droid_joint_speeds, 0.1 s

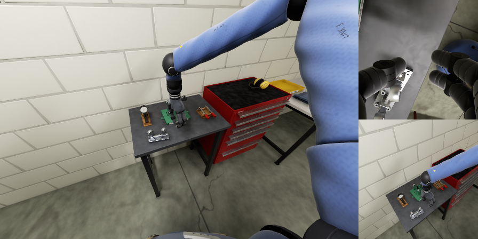R joints 122 18 -125 111 -59 22 -35, 690 -44 1028, -4 -3 -100, -84 -54 5, 32, tips 0 -28 177, 15 26 178, -15 26 178. Torso joints 718. Camera 141 -11 1541, 74 -6 -66, -9 -100 0

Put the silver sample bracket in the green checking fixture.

[-0.02, -0.07, 0.05, -0.03, -0.01, 0.01, 0.06, 0.79, 0.000, 0.000, 0.000, 0.000, 0.000, 0.000, 0.000, 0.000, 0.000, 0.000]
